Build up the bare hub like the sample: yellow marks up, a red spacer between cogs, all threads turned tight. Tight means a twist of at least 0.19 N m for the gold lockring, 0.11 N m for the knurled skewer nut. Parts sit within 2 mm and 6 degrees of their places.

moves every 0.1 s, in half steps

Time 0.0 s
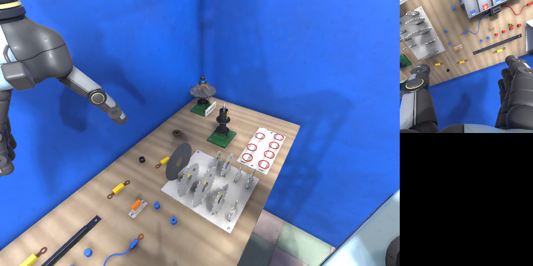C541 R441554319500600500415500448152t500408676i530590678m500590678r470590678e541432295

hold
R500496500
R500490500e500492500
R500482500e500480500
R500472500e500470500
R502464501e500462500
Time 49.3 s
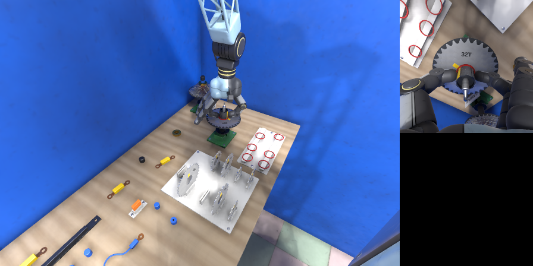C541 R522619417499600500400499498033t500469658i530606671m500526660r470600674e497455356

Rt500498500i500498502
Rt500497500m500503500r500502499
Rt500498500i500507496m500503500r500510494
R500500500t500499500i500514490m500503500r500516490
Ri500515488r500516489
Ri500510492r500513490
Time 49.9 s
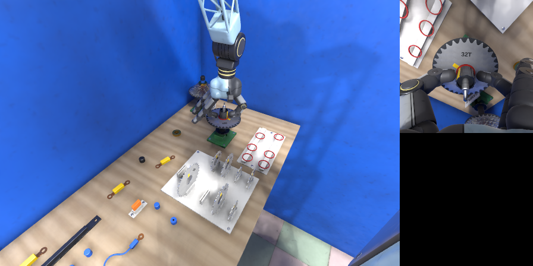C541 R522619417499600500400499498040t500467657i530615666m500530660r470616664e497455356

Ri500509492r500510492
hold
Ri500509492r500504497
Ri500507494
R500492500t500498500m500503500
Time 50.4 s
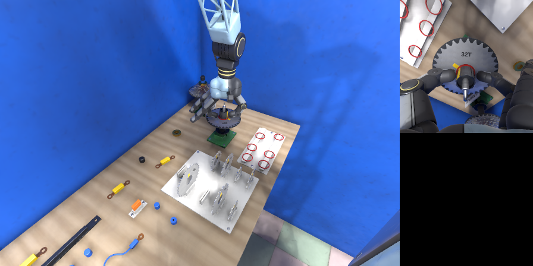C541 R522619417499600500400499498040t500467658i530622660m500531660r470624657e497455356

R500476500t500494504i500504496m500506503
R499452496t500491509m500509508
R495426488500498500500t500490513m500511513
R484418468501490498500t500488515i500504496m500509514
R472426438502478499500t500488510m500508509e489410451
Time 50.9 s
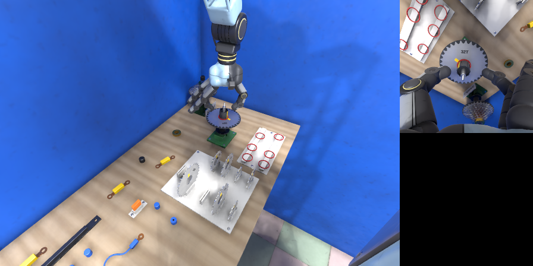C541 R520604412500600501400500493069t500453673i530621660m500545675r470624657e495443350

R458452408504466499500t500488506m500511505
R454478395506458500500t500489502m500512502
R454498393506454500500t500489500m500513501
R458506402505458497500t500489499m500512500
R463506412505464497500t500489499m500512500
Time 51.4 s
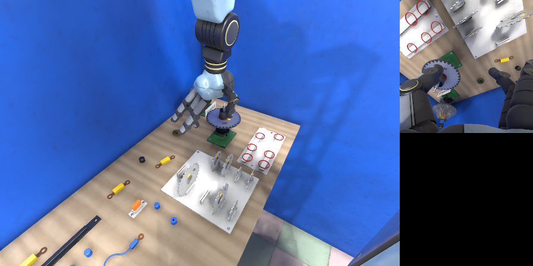C541 R509600387499600507409502458103t500436676i530621660m500562678r470624657e497425341

R466506425504470499500t500489500m500511500
R474504440502474501500t500488500m500511500e531476513
R482504449502478501500t500489500m500509500e488494484
R479504450502480499500e446506449
R475504445502478499500e427512430
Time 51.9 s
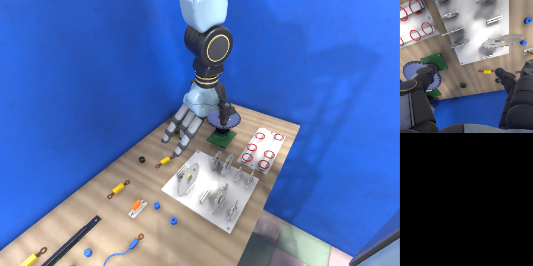C541 R503601372498599510420505440131t500422676i530621660m500576679r470624657e496420338

R470506433505472497500t500498499e424514419
R469506428507468498500e425514409
R467510419507466496500e426518403
R461514413506468495500e433522403
R463524420505474497500e438530413
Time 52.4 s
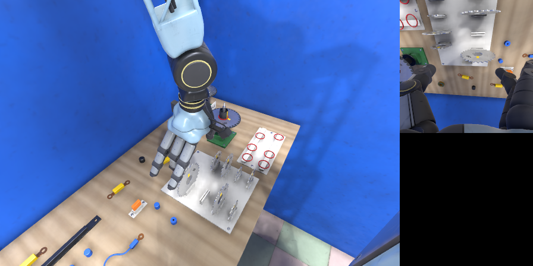C541 R494604352498599514440510421132t500421676i530621660m500576679r470624657e478425315

R471538442502482499500
R483546466
R489542486
R497528497500500500500
R501512502
